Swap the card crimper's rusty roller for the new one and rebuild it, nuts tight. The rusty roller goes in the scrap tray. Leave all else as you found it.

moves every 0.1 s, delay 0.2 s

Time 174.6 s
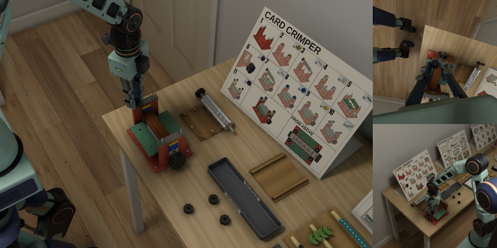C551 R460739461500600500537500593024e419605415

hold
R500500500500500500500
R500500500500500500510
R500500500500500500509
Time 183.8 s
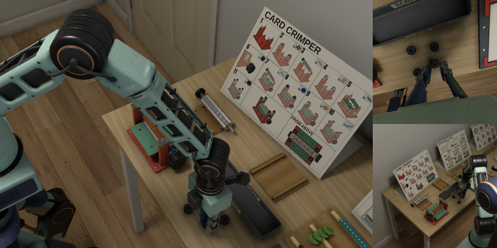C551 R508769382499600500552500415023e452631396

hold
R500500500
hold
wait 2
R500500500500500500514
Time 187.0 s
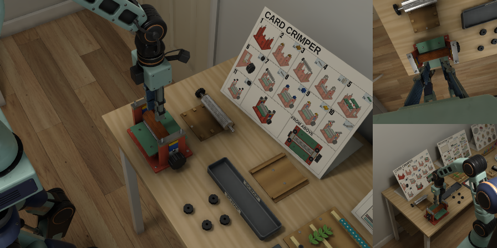C551 R473734450500600498552499415034e415605421

R491500519
R496500508502499501500
R499500502
R500500500501500500500
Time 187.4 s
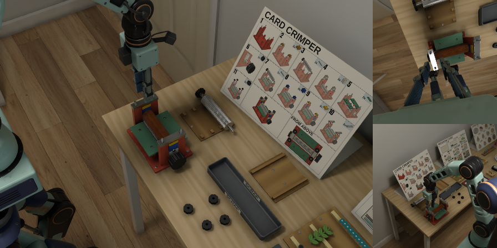C551 R466734464500600498552499415034e413605426

hold
R500500500
hold
R500505500
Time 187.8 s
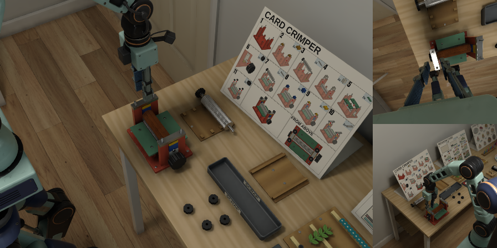C551 R466734464500600500553500415034e413605426

R500511500
R500516500
R500518499
R500514500
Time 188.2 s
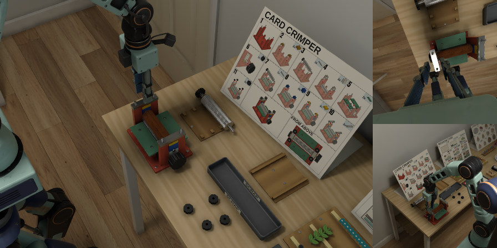C551 R466737464500600500553500415034e414606426

R499508500
R500503500
hold
R500500500
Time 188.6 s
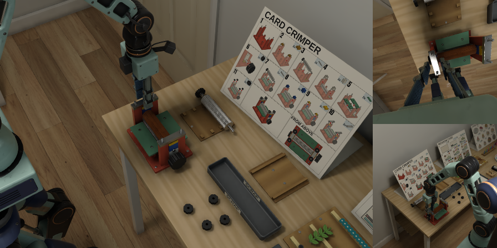C551 R466743464500600500553500415034e417608429

R500500500500500500466
hold
hold
hold
hold
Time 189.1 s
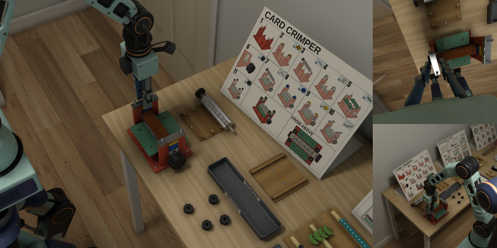C551 R466743464500600500553500415023e417608429

hold
hold
hold
R500491500
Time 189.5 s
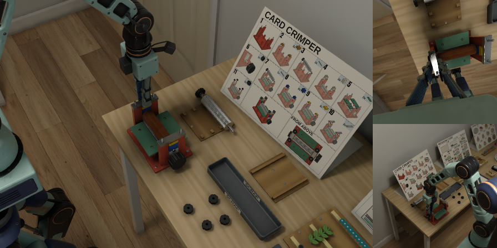C551 R466743464500600500553500415017e417608429

R500482500
R500479500
R500480501
R502488507
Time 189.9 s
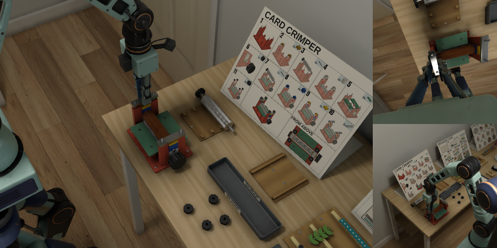C551 R466739464500600500553500415017e415607427

R506496514
R512500527
R516501538
R518505544
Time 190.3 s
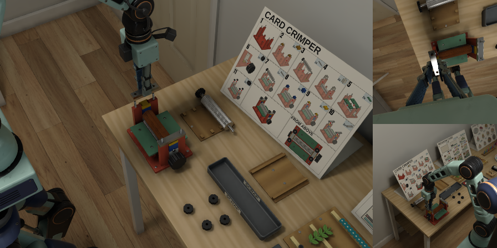C551 R467733467500600500553500415017e414606427

R517511542
R513523532
R509534520
R505539509
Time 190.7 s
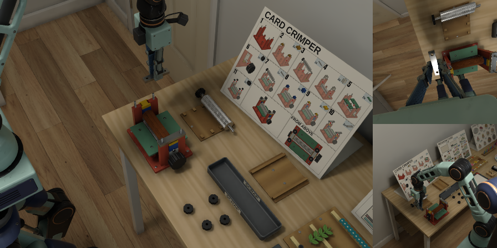C551 R475736485499600499553500415017e422614438

R502540503
R500541500
R500539499
R500533499
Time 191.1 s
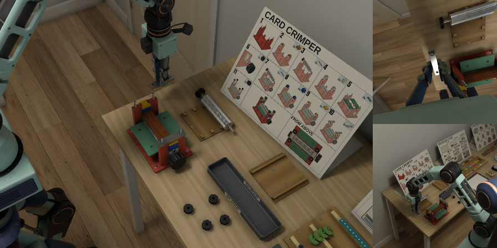C551 R477752490499600500553500415017e429623446

R500525499
R500516499
R500510500
R500504500
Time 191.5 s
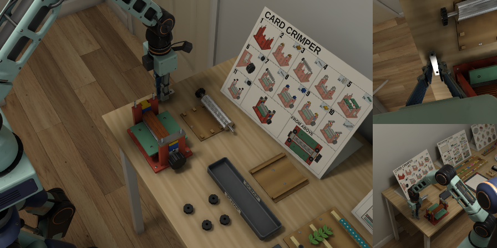C551 R477767490500600500553500415017e434631450

hold
hold
R500501500500500500515
hold
hold
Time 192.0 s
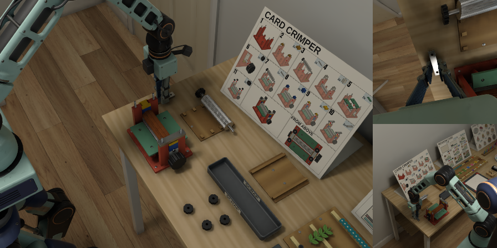C551 R477770490500600500553500415017e435632451

hold
hold
hold
hold
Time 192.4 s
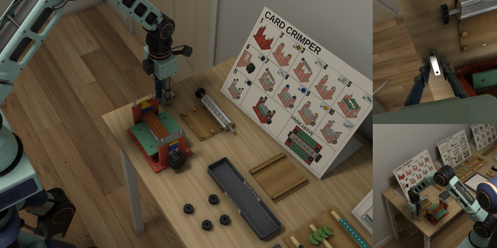C551 R477770490500600500553500415032e435632451

hold
R500491500
R500481500
R500471500
R500464500
R499460499
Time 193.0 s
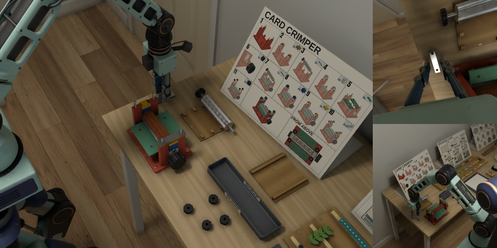C551 R477764490500600500553500415032e434630450

R499460498
R501459493
R503462485
R505468471
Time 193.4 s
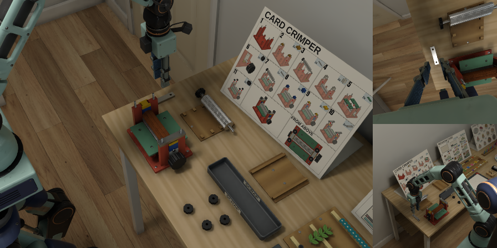C551 R477746490500600500553500415032e428621444

R506479459
R508489449
R508497445
R509500446
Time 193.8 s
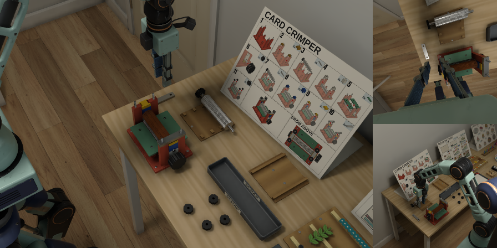C551 R479734475500600500553500415032e422613434

R509500444
R509500444
R508501447499500500500
R507500457
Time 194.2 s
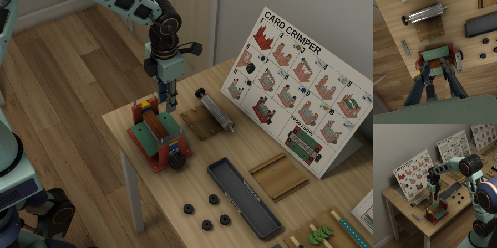C551 R483734450500600501553501415032e421608423

R505500468
R503500481
R501500492
hold
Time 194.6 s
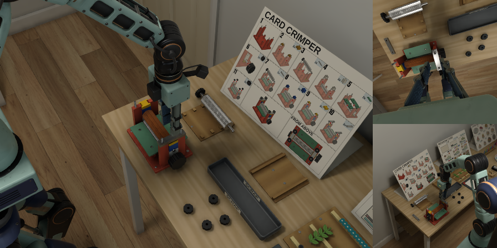C551 R485734433499600500553501415032e421607416

hold
R500500500
hold
R500501500
R500506500
R500511500
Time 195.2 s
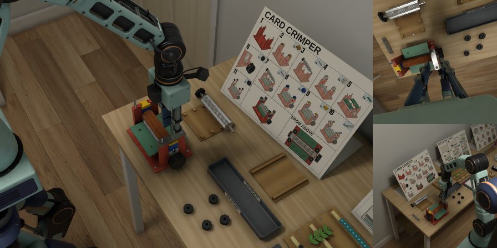C551 R485734432500600500553500415032e421606415

R500516500
R500518500
R500513501
R499508500
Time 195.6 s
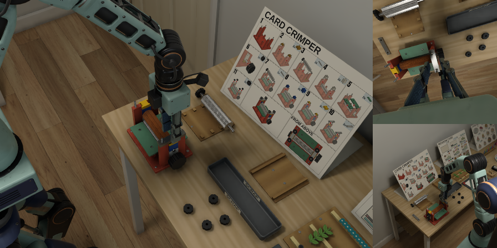C551 R485739432499600500553500415032e423608416

R500503500
R500501500
hold
R500500500500500500468
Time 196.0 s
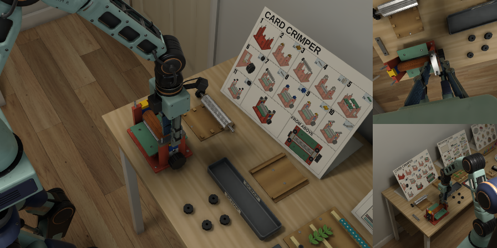C551 R485743432500600500553500415032e426609417

hold
hold
hold
hold
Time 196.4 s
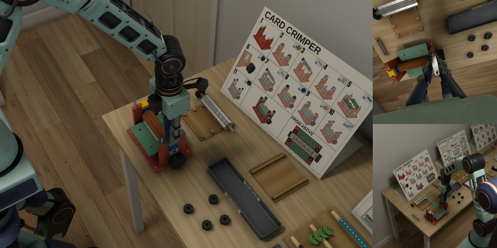C551 R485743432500600500553500415018e426609417

hold
hold
hold
R500491500
R500482500
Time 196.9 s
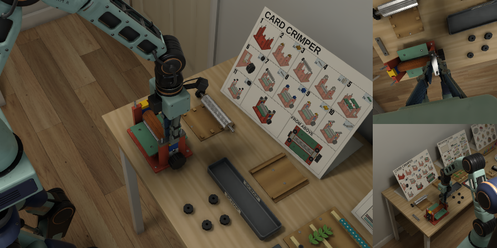C551 R485743432500600500553500415017e426609417

R499478500
R500481499
R504489494
R509496486
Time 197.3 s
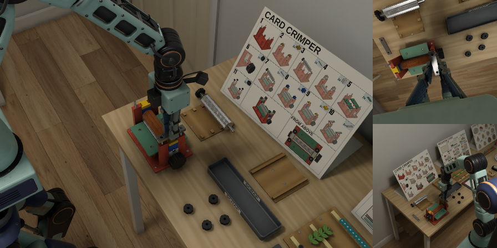C551 R485736432500600500553500415017e422607416

R517502474
R523507465
R523520464
R520532468
